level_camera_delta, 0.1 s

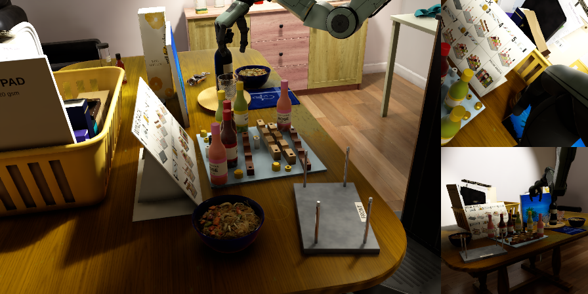R 19 374 1425, 0 100 0, -89 1 -45, 37, tips 20 16 149, 20 92 150, 8 52 89, -13 48 80. Base. Camera 666, -3 47 88, 100 6 0

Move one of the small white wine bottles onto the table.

R484506454500500501486t500510500i501489500m500500500r500499501
